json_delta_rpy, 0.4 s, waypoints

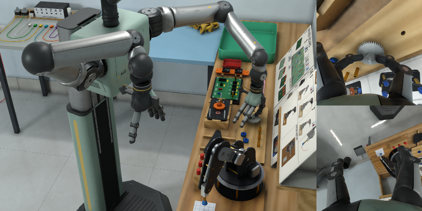R 399 -295 396, 1 -1 -100, 0 100 -1, 126, tips 0 -75 145, 23 74 147, 0 74 147, -23 74 147. L 518 398 26, -1 -6 -100, 33 94 -6, 25, tips 0 23 129, 23 -102 129, 0 -20 131, -23 -102 129. Camera 1134 -1301 1353, -46 68 -57, 84 54 -4

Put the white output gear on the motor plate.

{"right": {"position": {"x": 0.1, "y": -0.1, "z": 0.0}, "index": {"index_x": 0.0, "index_y": -0.1, "index_z": 0.0}, "middle": {"middle_x": 0.0, "middle_y": -0.1, "middle_z": 0.0}}, "left": {"position": {"x": 0.0, "y": 0.0, "z": 0.1}, "grip": 0.11, "thumb": {"thumb_x": 0.0, "thumb_y": -5.0, "thumb_z": 0.2}, "index": {"index_x": 0.0, "index_y": 0.4, "index_z": 0.7}, "middle": {"middle_x": 0.0, "middle_y": 7.7, "middle_z": 0.0}, "ring": {"ring_x": 0.0, "ring_y": -0.1, "ring_z": -0.1}}}
